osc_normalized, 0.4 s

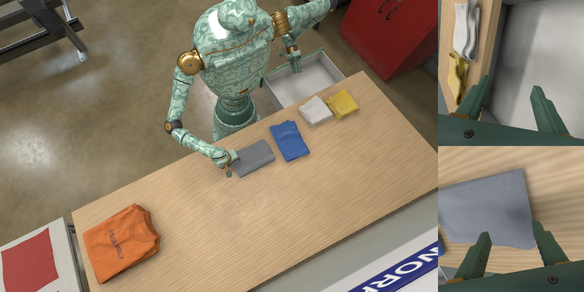R 483 -231 902, 0 34 -94, 1 -94 -34, 55. L 106 405 837, 81 -8 -58, -58 -1 -82, 55. Base. Camera 860 -366 2189, -36 7 -93, 42 90 -9

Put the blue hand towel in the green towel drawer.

[-0.002, 0.014, -0.078, -0.020, 0.002, 0.000, -0.01, 0.285, -0.117, 0.072, -0.027, 0.092, 0.010, 0.01, 0.000, 0.000, 0.000]
